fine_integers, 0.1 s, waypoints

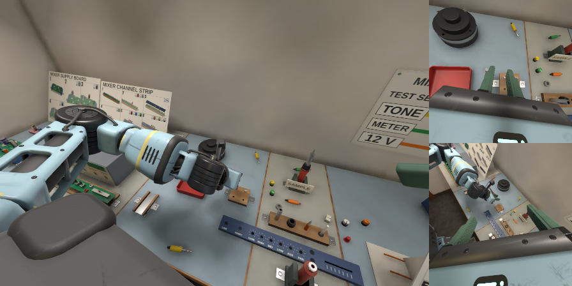R 383 -76 446, 40 69 -61, 92 -29 27, 110. L 523 191 101, 72 2 -70, 1 -100 -1, 25. Base. Head 30 38. Camera 163 43 536, 68 39 -62, 50 -87 0
38338,-7616,44638,-19754,-16548,-11905,11000,52333,19146,10096,-28797,-88,-12193,2550,0,0,0,5248,6635

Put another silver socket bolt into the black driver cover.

38322,-7595,44662,-19768,-16540,-11886,11000,51004,17526,8096,-29087,1181,-12324,2550,-1,13,-1,5072,6608
